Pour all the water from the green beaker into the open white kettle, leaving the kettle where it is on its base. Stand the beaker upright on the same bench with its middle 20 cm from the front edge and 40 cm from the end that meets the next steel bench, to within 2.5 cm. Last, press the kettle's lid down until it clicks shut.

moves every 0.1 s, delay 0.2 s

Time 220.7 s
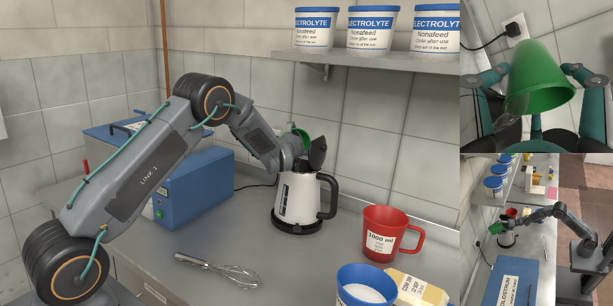C522 R555596516536514592574436480087t500445646i544525646m457524646e486538418

R500497496510502500500
R500497496511502500500
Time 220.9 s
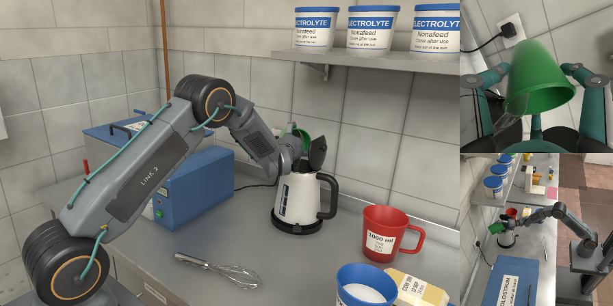C522 R555596516537510592574437477087t500445646i544525646m457524646e487539418

R500496495512501500500
R501496494514501501500
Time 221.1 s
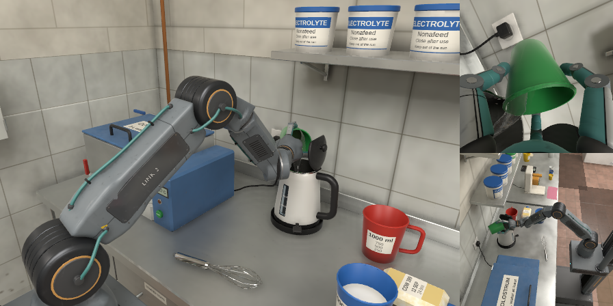C522 R555596515539504592573438472087t500445646i544525646m457524646e487540419

R501495493516501502500
R501494493518501503500
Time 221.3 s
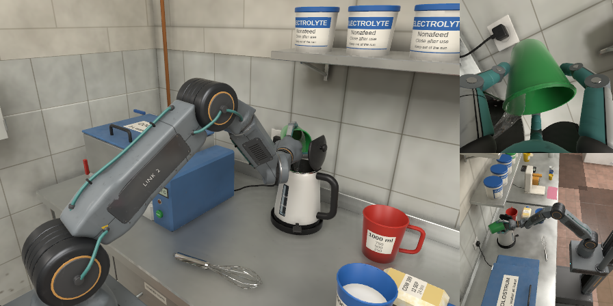C522 R555595515540499592573440467087t500445646i544525646m457524646e488541420

R501493493516501502500
R500494495513500501500
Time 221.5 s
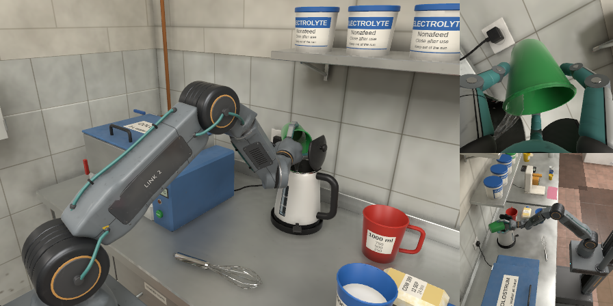C522 R556594514540492591574444463087t500445646i544525646m457524646e489543420

R499496496
R499497498505500500500
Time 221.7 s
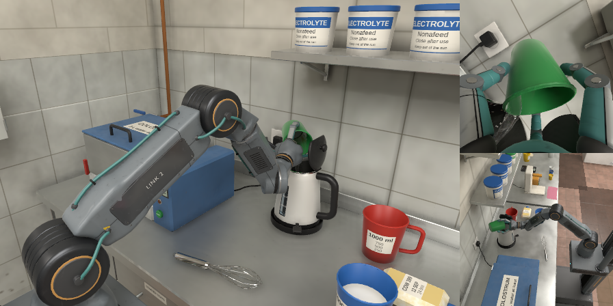C522 R556593513541486590574448458087t500445646i544525646m457524646e490545421

R499499498502500500500
hold
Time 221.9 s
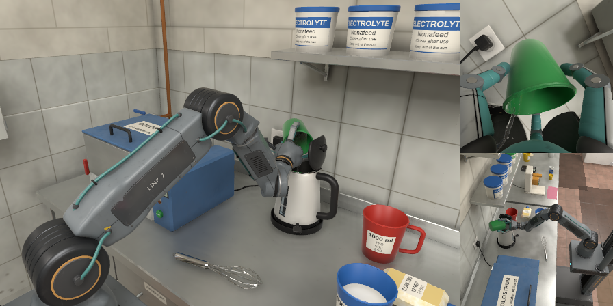C522 R556592512541479589575451454087t500445646i544525646m457524646e491546422

hold
hold
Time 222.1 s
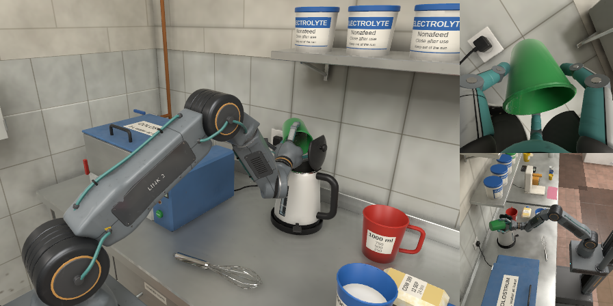C522 R556592512541478588575452454087t500445646i544525646m457524646e491547422

hold
R499498499
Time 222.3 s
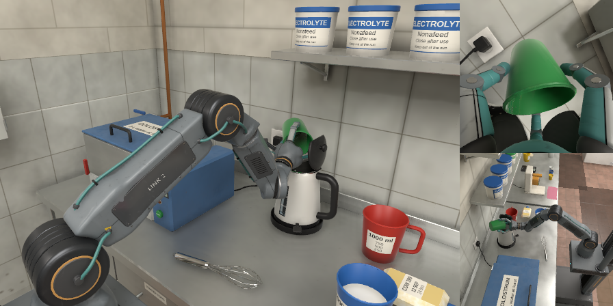C522 R556592512541478588575452453087t500445646i544525646m457524646e491547422

R498498499
hold
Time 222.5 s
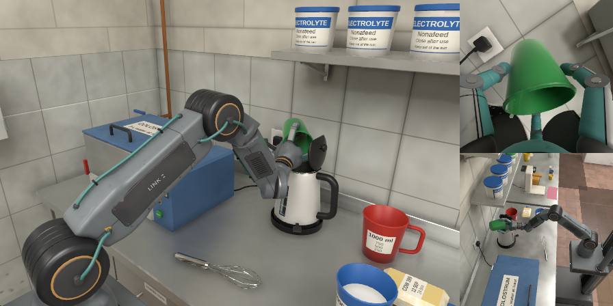C522 R556592512541478588575452453087t500445646i544525646m457524646e491547422

hold
hold
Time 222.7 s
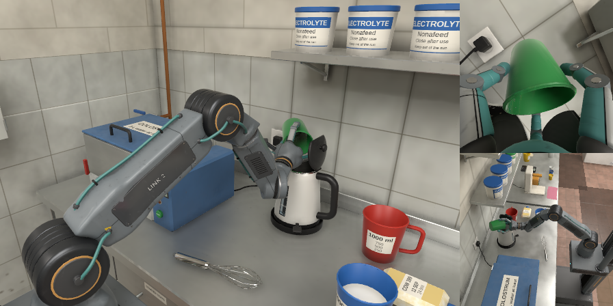C522 R556592512541478588575452454087t500445646i544525646m457524646e491547422

hold
R496501501494499498500
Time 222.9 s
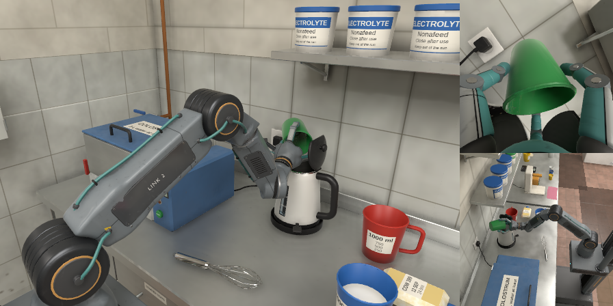C522 R555592512541478588575452454087t500445646i544525646m457524646e491547422

R492503502488497496500
R489504503482496493500
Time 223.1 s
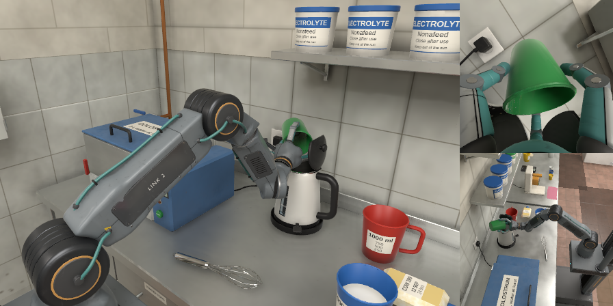C522 R555592512541478588575452454087t500445646i544525646m457524646e491547422

R487504502479495491500
R484501501478493490500
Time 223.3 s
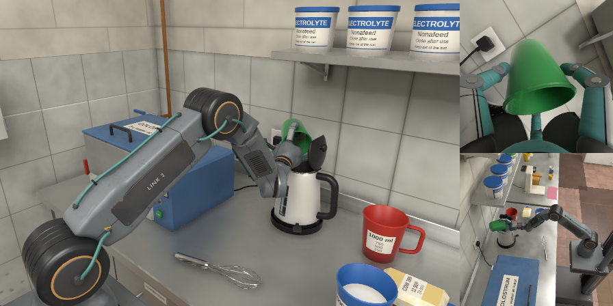C522 R555593512540481590574449456087t500445646i544525646m457524646e491546422

R480498499477492489500
R472492493478490489500
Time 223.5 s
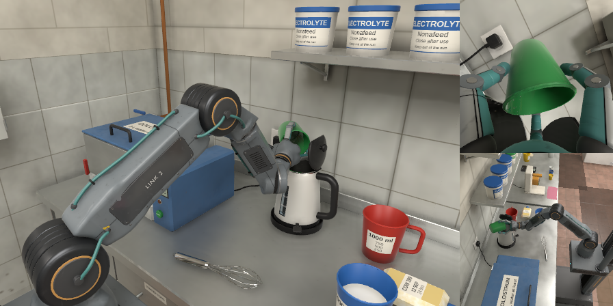C522 R553594513537489592573442464087t500445646i544525646m457524646e489543420

R465487486478489488500
R461487476479488488500
